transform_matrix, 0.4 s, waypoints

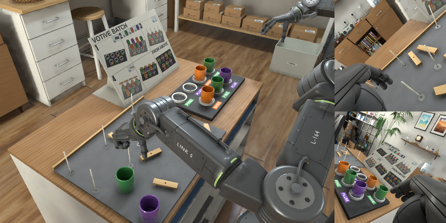R 519 -256 187, -3 44 -90, 59 73 34, 81, tips 13 -10 103, 18 89 104, 3 90 105, -11 90 102, -24 88 86. L 341 581 126, 1 0 -100, -93 -36 0, 70, tips 12 2 105, 20 -81 106, 5 -80 105, -8 -34 55, -18 -33 50. Base. Camera -129 807 662, 63 -46 -62, -59 -81 1
right matrix: -0.806 0.591 -0.031 0.519 0.519 0.732 0.441 -0.256 0.283 0.340 -0.897 0.187; gripper: 0.081; thumb: 0.013 -0.010 0.103; index: 0.018 0.089 0.104; middle: 0.003 0.090 0.105; ring: -0.011 0.090 0.102; little: -0.024 0.088 0.086
left matrix: 0.356 -0.934 0.006 0.341 -0.934 -0.356 -0.004 0.581 0.006 -0.004 -1.000 0.126; gripper: 0.070; thumb: 0.012 0.002 0.105; index: 0.020 -0.081 0.106; middle: 0.005 -0.080 0.105; ring: -0.008 -0.034 0.055; little: -0.018 -0.033 0.050
base: 0.000 0.000 0.000

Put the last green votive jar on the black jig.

right matrix: -0.806 0.591 -0.031 0.519 0.519 0.732 0.441 -0.256 0.283 0.339 -0.897 0.187
left matrix: 0.359 -0.933 0.005 0.323 -0.933 -0.359 0.004 0.622 -0.002 -0.006 -1.000 0.095; thumb: 0.012 0.003 0.104; index: 0.020 -0.080 0.105; little: -0.017 -0.033 0.050
